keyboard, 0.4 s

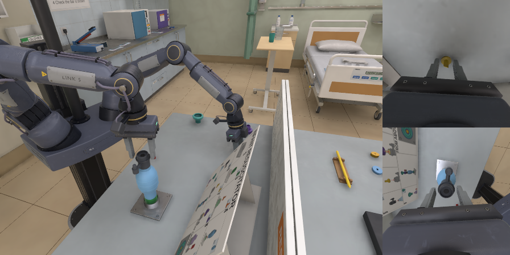R -158 400 497, 0 100 0, -99 0 11, 53. L 194 603 758, 17 98 -12, 55 0 83, 35. Base. Camera 625, -2 53 85, 100 3 0

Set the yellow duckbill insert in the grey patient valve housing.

R> a8 r16 s2 e4 j1 L> x25
